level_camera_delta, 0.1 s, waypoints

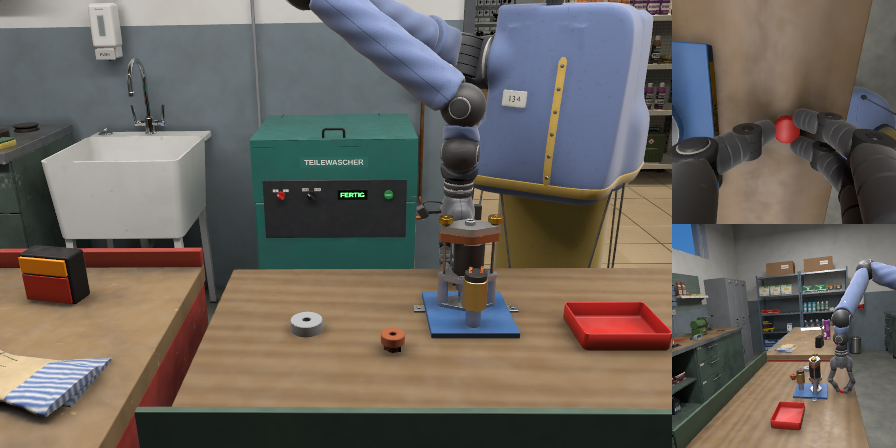R 247 556 1204, 0 100 0, 2 0 100, 15, tips 0 -19 176, 15 18 177, -15 18 178. Base. Camera 578, -1 34 94, 100 2 0

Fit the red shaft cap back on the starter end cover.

R500495500500501500485t500516493i500488496m500488496 B500500500
